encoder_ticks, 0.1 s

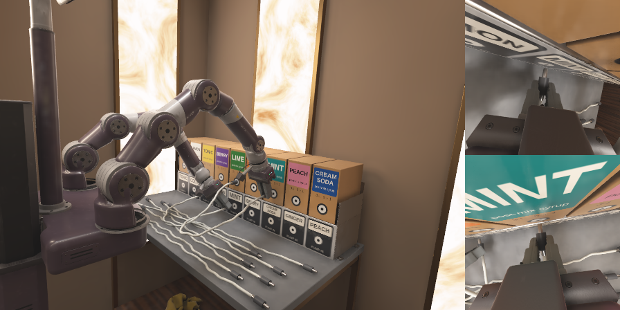R joints 2 36 5 89 4 25 -6, 610 -205 173, 42 1 -91, 1 -100 0, 16. L joints -8 47 23 78 90 28 -66, 604 11 58, 42 -52 -74, 2 -81 58, 16. Torso joints 659. Base. Camera -192 -848 488, 68 72 -16, 73 -68 5
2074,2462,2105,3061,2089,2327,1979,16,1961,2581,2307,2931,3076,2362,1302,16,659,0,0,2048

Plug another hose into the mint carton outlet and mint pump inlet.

2073,2466,2103,3055,2088,2331,1981,0,1961,2585,2302,2928,3070,2362,1308,0,659,0,0,2048
